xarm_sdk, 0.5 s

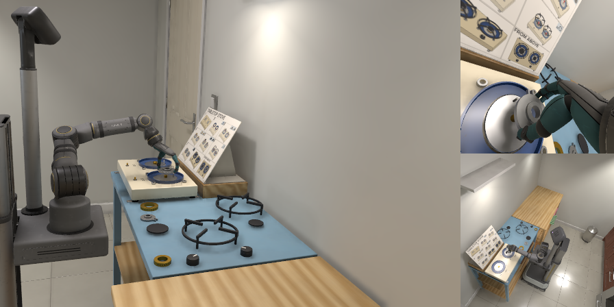R 447 240 109, 2 -1 -100, 77 -63 2, 64, tips 12 0 104, 18 77 105, 3 77 105. Base. Camera 51 -1404 605, 37 90 -24, 93 -36 7
arm.set_servo_cartesian([446.9, 240.1, 108.7, 178.9, -0.1, 50.6])
arm.set_gripper_position(676)
arm.move_thumb(12.4, -0.1, 104.2)
arm.move_index(18.1, 76.6, 105.1)
arm.move_middle(3.3, 76.6, 104.7)
base.move(0.0, 0.0, 0.0)

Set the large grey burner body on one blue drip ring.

arm.set_servo_cartesian([446.7, 239.5, 109.2, 178.9, -0.1, 50.6])
arm.set_gripper_position(521)
arm.move_thumb(13.4, 18.4, 104.1)
arm.move_index(17.2, 65.8, 105.1)
arm.move_middle(3.2, 70.7, 104.7)
base.move(-1.1, 72.5, 0.0)
